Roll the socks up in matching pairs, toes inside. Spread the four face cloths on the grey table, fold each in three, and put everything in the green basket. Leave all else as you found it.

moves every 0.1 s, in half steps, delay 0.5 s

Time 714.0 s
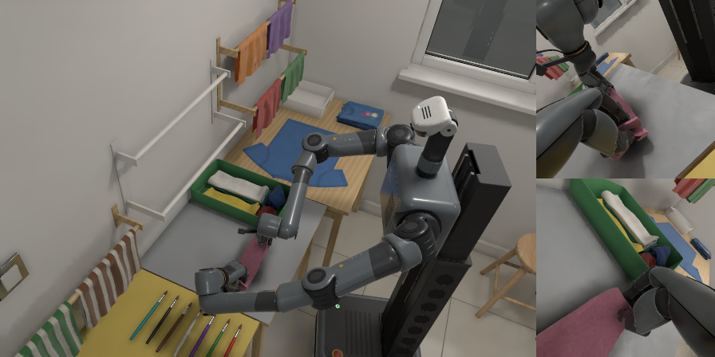C544 R512828503500599490506510599000t519543621i525561625m506558625r487552621e557756556 L492829458509599514447517417000t518457621i525439625m506442624r487447621e550759408

R472460535500480500500 L509462523500478500500
R473466537500480500500i498478491 L511468526502480499500
R470472536500478500500 L509472527502478499500e514478476
R473482534502476499500 L514480529502476499500
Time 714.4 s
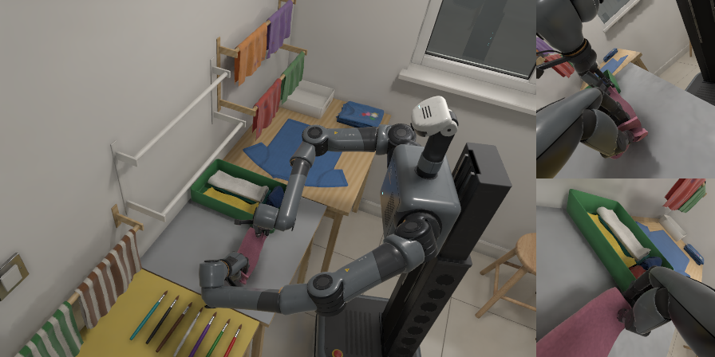C544 R508819507500600492502508600000t519543621i525561625m506558625r487552621e556746559 L493820461508599515456517412000t518457621i525439625m506442624r487447621e552754401

R478486534503476501500 L519482528504476500500
R481488534501476502500t502525487 L523484531505476501500r500501500
R481488534501474502500 L524484533505476501500
R482490533503474501500 L524488537504476500500
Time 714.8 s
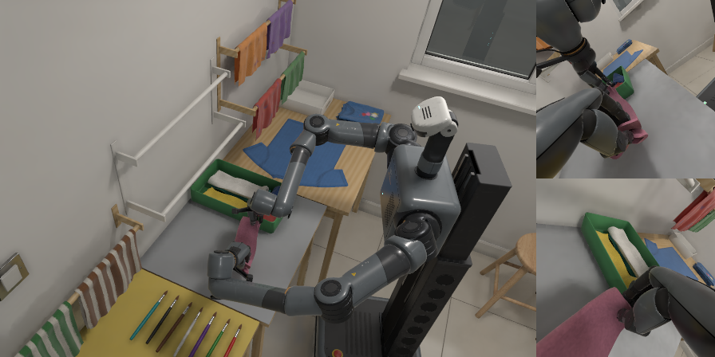C544 R502811514501600492486508599000t519543621i525561625m506558625r487552621e557740565 L495812467505599516471517406000t517457621i525439625m506442624r487447621e555750395

R483492535503476501500 L526490541506474499500
R482494536501476502500 L527494542506474499500
R481496539501476502500 L528496544504476500500
R482500541502472503500 L526496549505474501500
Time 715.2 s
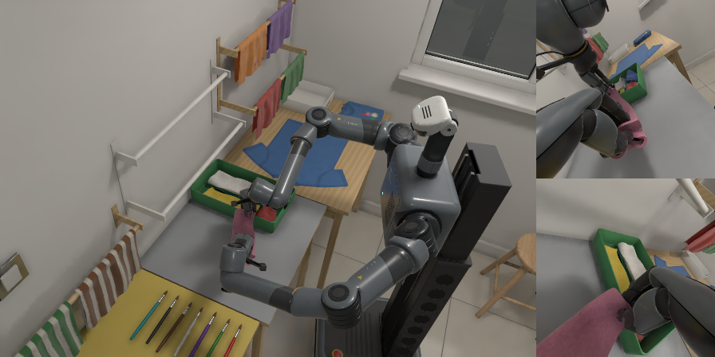C544 R496807522502600494468506595000t519543621i525561625m506558625r487552621e559737572 L499808474502598519489519402000t517457621i525440625m506442625r487447621e559747389

R481502543503470505500 L525498555508472502500
R481504543505472504500 L526500561508470502500
R481506543505472504500 L525502564506470503500
R484506540502476503500 L522500559506476503500
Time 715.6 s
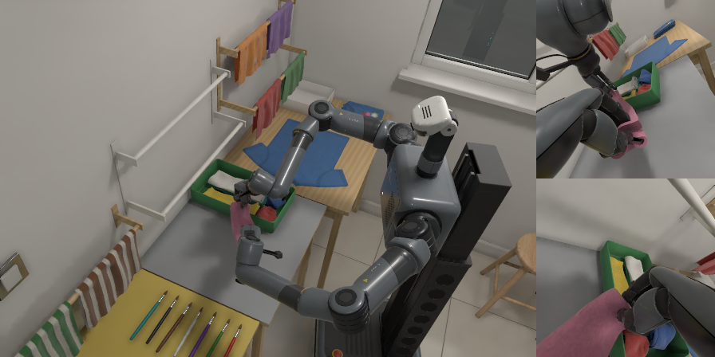C544 R492806531502600497449504586000t520543621i525561625m506558625r487552621e562735579 L505806484498597523511523403000t516457621i525440625m506441625r487447621e562745386

R487504533502480503500 L520500551506480503500
R487504529502480503500 L522500550505482501500
R487506529502480503500 L521498552505482501500e461380604
R485506534502478503500 L518498554505478501500e469396615
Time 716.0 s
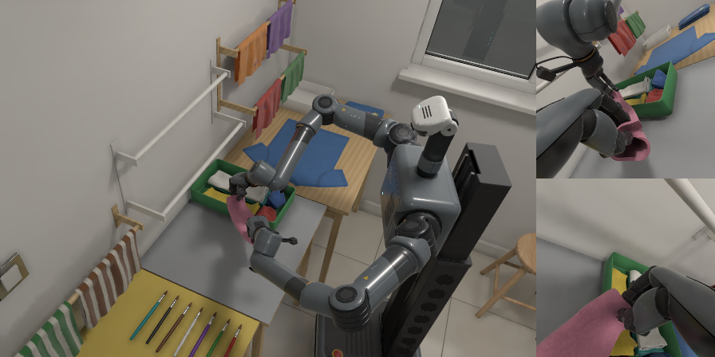C544 R488806539500600500433500574000t520543621i525561625m506558625r487552621e566734586 L510806496491596526529528408000t516457621i525440625m506441625r487447621e559740389

R483508538503474505500 L514502556505472504500e476434611
R481510539502472508500 L516506567506470506500e478470605
R480516537502472508500 L516510576504468507500e476506595
R480520537502470508500 L517514581504468507500e475540581
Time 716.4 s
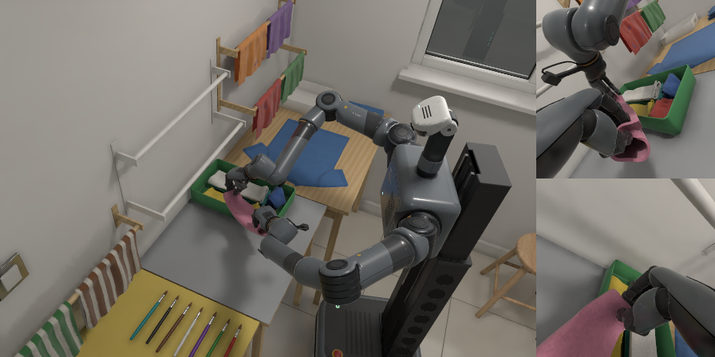C544 R484808547497600502420497560000t520543621i525561626m506558625r487552621e570734591 L515806510485594530543534416000t516457621i525440625m506441625r487447621e550720405

R476520535502470508500 L513518578506470506500e478556573
R476522530502470508500 L505516569507470508500
R474520527502474508500 L497516555507474508500
R469516523501484506500 L487516545506484506500t506476488
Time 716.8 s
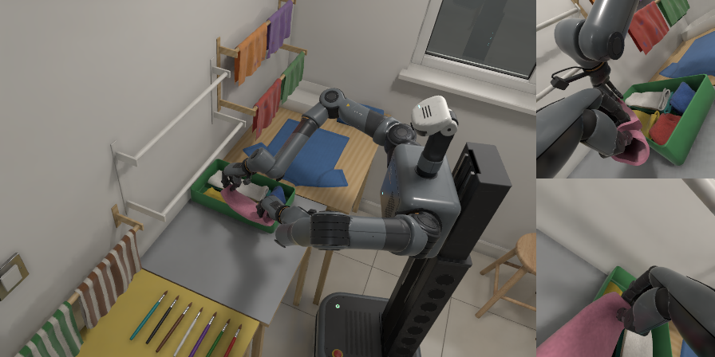C544 R480810554493600503411493545000t521543621i525561626m506557625r487552621e575735596 L517806522477592530557538427000t515457621i525440625m506441625r487447621e545712427

R463514519501492506500 L477516536504490502500
R459514517501494506500 L470514531502492503500e501526534
R462516518500494507500 L467516531502494503500e502526531
R465514520501494509500 L468516528504494502500e501528522
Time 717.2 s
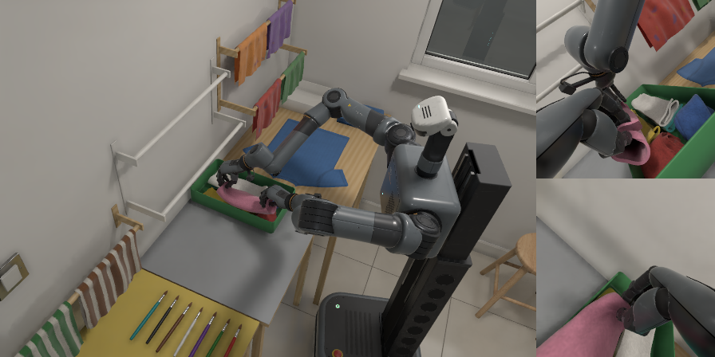C544 R474815562486599503403486521000t521543621i525561626m506557624r487552621e578738599 L518810539464589527571545445000t515457621i525440625m506440625r487447621e542722443

R468512516501496506500 L470516524504496502500t506476488e501528518
R469512514 L473516518e501526513
R472510512 L475516512e501520509
R475510510t500524488 L476516511
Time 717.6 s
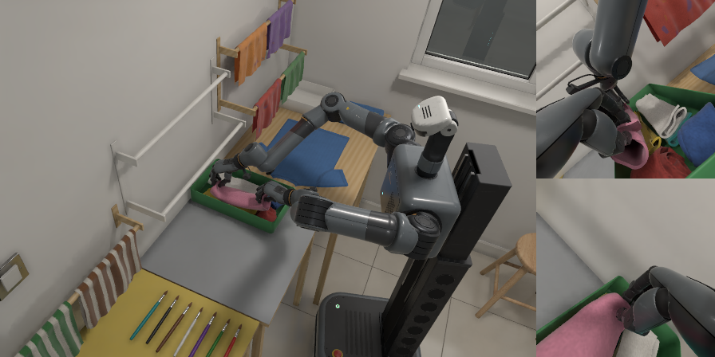C544 R466818566483599502403483516000t521543621i525561626m506557624r487552621e575742596 L512813545460588526572548450000t515456621i525440625m506440625r487447621e542728451

R480508509 L483512510
L492506507
Rr500499500
hold
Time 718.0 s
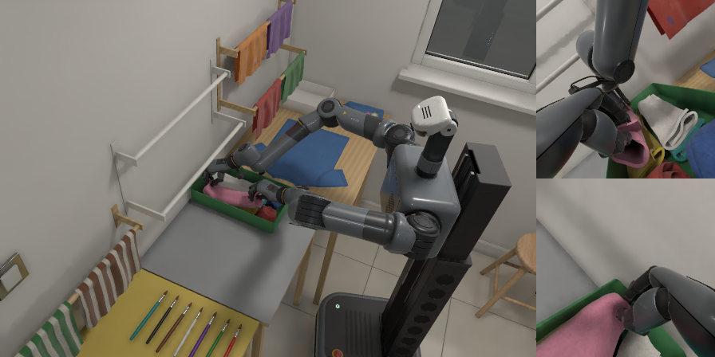C544 R458821570480598502403480513000t521543621i525561626m506557624r487552621e572746592 L504817550457587527572550453000t515456621i525440625m506440625r487447621e542733455

hold
hold
R500508500 L502510499499500498500
R501514497 L502520496
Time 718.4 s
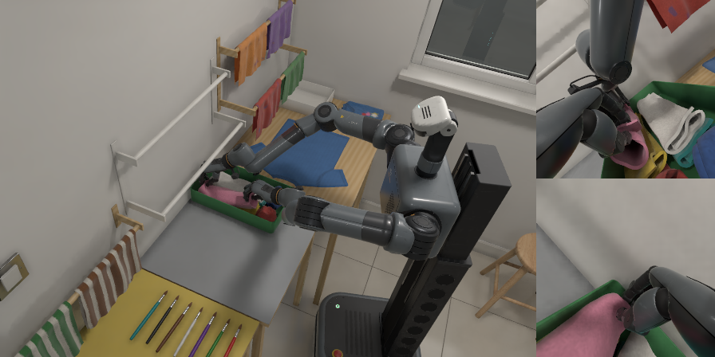C544 R456823571480598502403480514000t521544621i525562626m506557625r487552621e570747590 L501819551458587527573550453000t515456621i525440625m506440625r487447621e542735455

R500516496 L504524495498500497500
R501516497499500498500 L502520496
R502518499 L503520498499500498500e503506505
R502516499 L505520497499500498500
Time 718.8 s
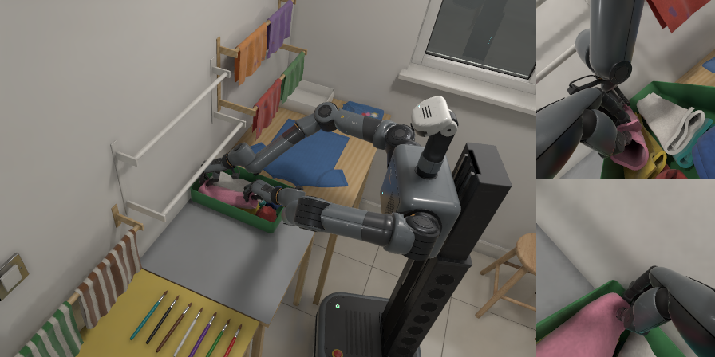C544 R456823571480598502403480514000t521544621i525562626m506557625r487551621e570747590 L502819551458587527573550453000t515456621i525440625m506440625r487447621e542736455

L503512498
R499502498
R499500498
hold
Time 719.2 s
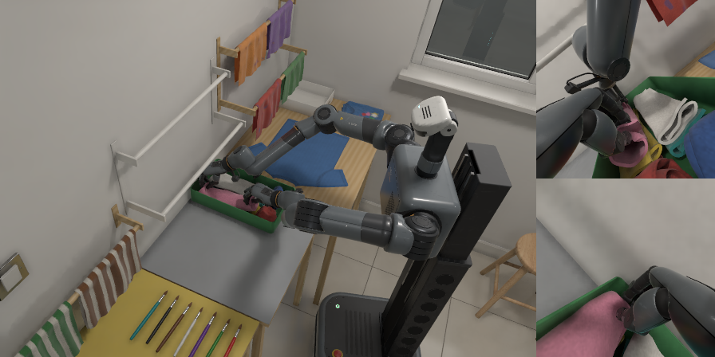C544 R456827570481598502403481514000t521544621i525562626m506557625r487551621e570750589 L502824550460588526574548452000t515456621i525440625m506440625r487447621e543739456

hold
hold
hold
hold
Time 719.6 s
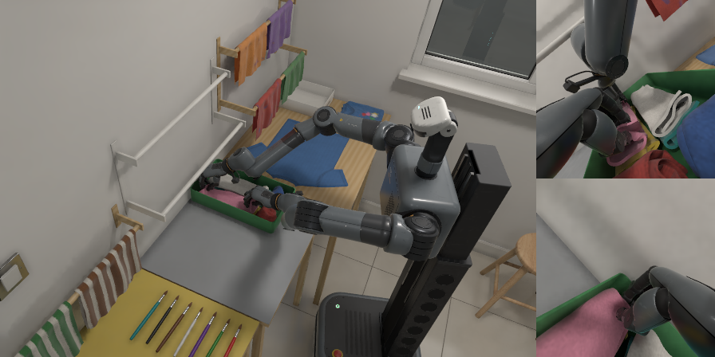C544 R456828570481598502403481514000t521544621i525562626m506557625r487551621e570751589 L503826550460588525574547452000t515456621i525440625m506440625r487447621e543740456

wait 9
Li498520492
R502498499t499517493i499482493m500493497r500502500 L502498499t505484493i499515494m500509496r500498500
R503498501501500502500t497501500i499492497m500500499r499507500 L503496498499502498500t503500500i500505498m500502498r499493500
R503498501t496491502i500498499m500502500r499508500 L505494497t502509502i500500499m500500499r499493500
R502498499t496484503i500504499m500508500r499507499 L508492498t502517503i501493500m500494499r499493499
R501494497501500502500t497489502i500501500m500503500r500504500 L510488497t502512502i500498500m500498499r500496500
R499484498502500508500t498489501i501506500m500507500r499508500e507496508 L509476492501500502500t501513501i501493500m500493500r499492500
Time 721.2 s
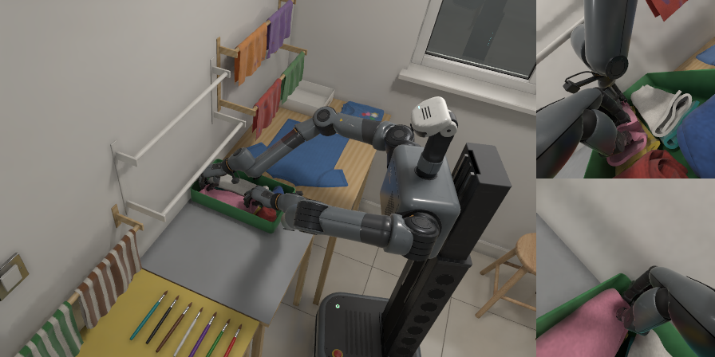C544 R456828570481598502403480514000t521543621i525562626m506558625r487552621e570751589 L503826550460588525574547452000t515457621i525440625m506440625r487446621e543739456

R498474501503500512500t500498500i500501500m500501500r500504501 L514462488t500503500i500498500m500498500r500495500
R497468499501500513500t500496500i501505500m500505500r499507500 L518452483501500502500t500505500i501493500m500493500r499491500
R499466498501500513500t501500500i500501500m500501500r500502500 L521450476501500502500t500503500m500495500e499456478
R502470496502500511500t500497500i500504500m500503500r500504500 L518454471501498502500e500454477
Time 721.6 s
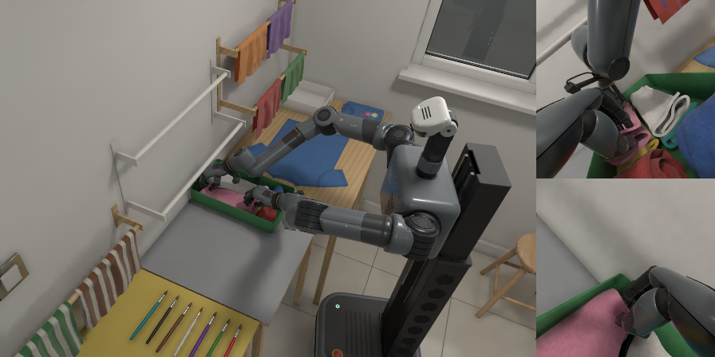C544 R456827570479598503403479514016t517530624i525563625m506563625r486560620e570751590 L505824549461589525574546451018t517471624i525436625m506436624r486439621e542738455

R506478494501500509500t500499500i500501500m500501500r500501500 L517462465501494502500
R510482490501500509500t500497500i500503500m500503500r500503500 L515470459501492502500
R513484490502502511500t500499500m500501500r500501500 L512474454501492502500
R517488486501502509500t500498500i500502500m500502500r500502500 L510476446500492500500e503472466
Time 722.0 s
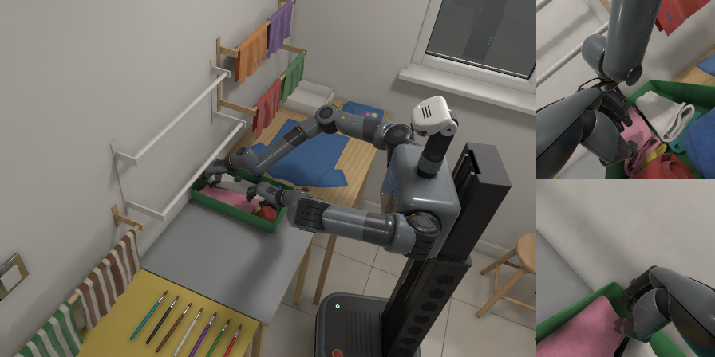C544 R456820570470595504406470514023t517527624i525566625m506567625r486567621e573751593 L508815546460588526573548451029t517476624i526431625m506431624r485430621e542729450

R520492486502502508500 L509480444500494500500e504472463
R513494490501500506500i500501500 L506490466500496500500
L502498487
hold
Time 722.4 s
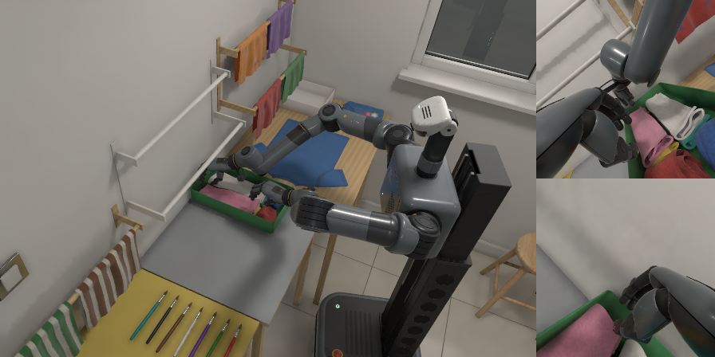C544 R457816568463593505408463514027t517525624i525569625m506569625r485569621e576751596 L511807537457587525575550456032t517477624i526429625m506429624r485429621e542723443

hold
R528490496t500498500i500501500m500502500r500502500 L497496483497500499500t500502500i500498500m500498500r500498500
R557480490 L493490465498502497500
R567476491500502500500t500493500i501507500m500507500r499507500 L493484456498502497500t500507500i501493500m500493500r499494500
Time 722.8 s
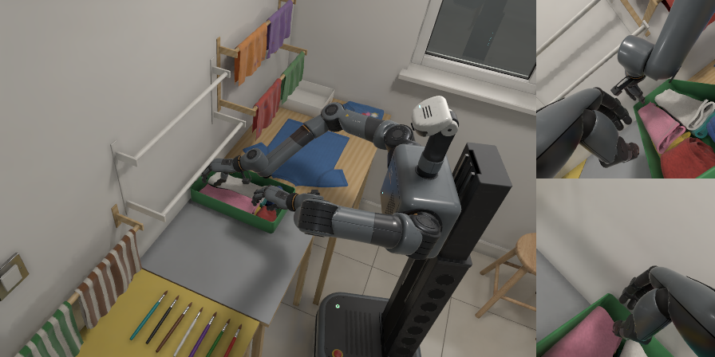C544 R460814566459591506410459514029t517524624i526570625m506570625r485570621e578752598 L513804529457587524576550458032t517477624i526429625m506429624r485429621e542719438

R566476490t500498500i500502500m500501500r500501500e537472532 L495484455497502495500t500502500i500498500m500498500r500498500
R562476487t500494500i501506500m500505500r500505500e535466528 L492486454497502495500t500507500i501494500m500494500r499494500
R560476488t500499500i500501500m500501500r500501500 L490488450497504495500t500502500i500499500m500499500r500498500
R561474486499502498500t500493500i501506500m500507500r499507500 L491486448497504495500t500507500i501493500m500493500r499493500e518496432
